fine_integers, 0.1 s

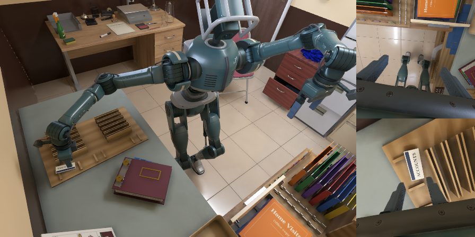R 123 -756 80, -6 -11 -99, -100 3 6, 45. L 492 87 420, 0 0 -100, 0 -100 0, 110. Base. Camera 737 -584 889, -59 36 -73, 44 89 8
12326,-75580,7962,21022,-21613,577,4515,49163,8656,42005,31411,11,0,11000,0,0,0

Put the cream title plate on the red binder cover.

12044,-76006,5299,21036,-21608,599,4514,49158,8622,42011,31414,12,0,11000,-5,-7,-1
